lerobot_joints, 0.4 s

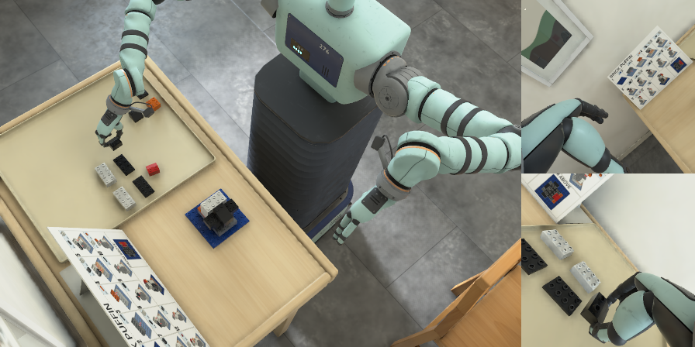R joints 50 61 -57 96 61 -66 74, 552 -279 917, 0 0 -100, 100 -2 0, 16, tips 13 18 104, 13 57 105, 5 37 57. L joints 21 111 14 108 132 -93 56, 398 394 1289, 0 0 -100, -100 0 0, 81, tips 13 10 103, 18 -89 104, 3 -90 105. Torso joints 310. Base. Camera 876 514 2324, -36 -28 -89, -72 69 7
{"right_j1.pos": 50.1, "right_j2.pos": 61.0, "right_j3.pos": -57.2, "right_j4.pos": 96.2, "right_j5.pos": 60.6, "right_j6.pos": -66.3, "right_j7.pos": 73.9, "right_grip.pos": 20, "right_thumb_x.pos": 12.6, "right_thumb_y.pos": 18.5, "right_thumb_z.pos": 104.3, "right_index_x.pos": 12.6, "right_index_y.pos": 57.1, "right_index_z.pos": 105.0, "right_middle_x.pos": 5.3, "right_middle_y.pos": 36.7, "right_middle_z.pos": 57.5, "left_j1.pos": 20.7, "left_j2.pos": 111.2, "left_j3.pos": 14.0, "left_j4.pos": 108.1, "left_j5.pos": 131.8, "left_j6.pos": -93.0, "left_j7.pos": 56.2, "left_grip.pos": 100, "left_thumb_x.pos": 12.7, "left_thumb_y.pos": 10.3, "left_thumb_z.pos": 103.3, "left_index_x.pos": 17.8, "left_index_y.pos": -89.0, "left_index_z.pos": 104.3, "left_middle_x.pos": 3.5, "left_middle_y.pos": -89.5, "left_middle_z.pos": 105.3, "t1.pos": 310.0, "forward.pos": 0.0, "left.pos": 0.0, "turn_left.pos": 0.0}

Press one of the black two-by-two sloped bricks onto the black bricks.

{"right_j1.pos": 55.9, "right_j2.pos": 57.9, "right_j3.pos": -60.1, "right_j4.pos": 98.9, "right_j5.pos": 67.1, "right_j6.pos": -63.2, "right_j7.pos": 60.0, "right_grip.pos": 1, "right_thumb_x.pos": 13.8, "right_thumb_y.pos": 34.4, "right_thumb_z.pos": 100.2, "right_index_x.pos": 14.8, "right_index_y.pos": 41.8, "right_index_z.pos": 100.2, "right_middle_x.pos": 5.3, "right_middle_y.pos": 36.7, "right_middle_z.pos": 54.0, "left_j1.pos": 20.8, "left_j2.pos": 111.4, "left_j3.pos": 14.1, "left_j4.pos": 107.9, "left_j5.pos": 132.0, "left_j6.pos": -93.2, "left_j7.pos": 56.2, "left_grip.pos": 100, "left_thumb_x.pos": 12.7, "left_thumb_y.pos": 10.3, "left_thumb_z.pos": 103.3, "left_index_x.pos": 17.8, "left_index_y.pos": -89.0, "left_index_z.pos": 104.3, "left_middle_x.pos": 3.5, "left_middle_y.pos": -89.5, "left_middle_z.pos": 105.3, "t1.pos": 308.7, "forward.pos": 0.0, "left.pos": 0.1, "turn_left.pos": 0.0}
